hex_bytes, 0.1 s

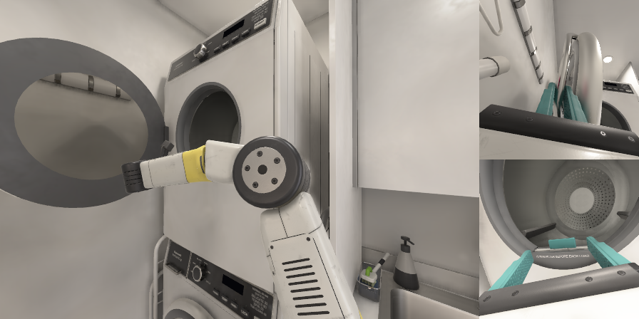R -176 16 687, 30 -9 95, 95 -5 -31, 104. L -745 -40 470, 29 -79 54, 87 -1 -49, 18. Head -4 -1. Camera 1476, 0 -1 100, 100 0 0

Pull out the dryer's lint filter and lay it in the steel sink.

7F87D982C7B781B83A0DF8037BD8068088087DBFEE800800
